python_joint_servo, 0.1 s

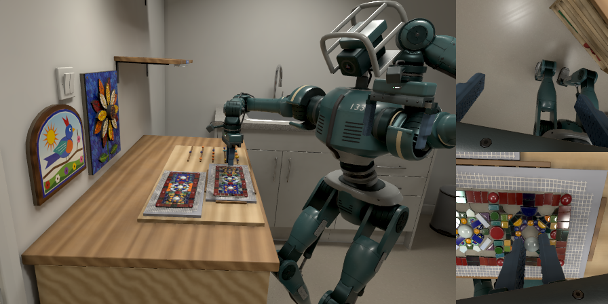R joints 72 74 -72 127 -93 94 68, 352 -303 65, 0 -1 -100, -29 -96 1, 18. L joints 130 65 -90 113 -58 115 -125, 329 292 307, 0 0 -100, 0 -100 0, 110. Torso joints 336. Base. Camera 995 629 449, -54 -79 -29, -84 55 5
right.servo_j([1.255, 1.298, -1.249, 2.208, -1.632, 1.640, 1.192])
right.gripper.move(0.018)
left.servo_j([2.277, 1.135, -1.579, 1.972, -1.012, 2.014, -2.177])
left.gripper.move(0.110)
torso.move(0.336)
base.move(0.000, 0.000, 0.000)

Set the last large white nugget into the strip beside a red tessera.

right.servo_j([1.242, 1.295, -1.256, 2.206, -1.646, 1.626, 1.192])
right.gripper.move(0.000)
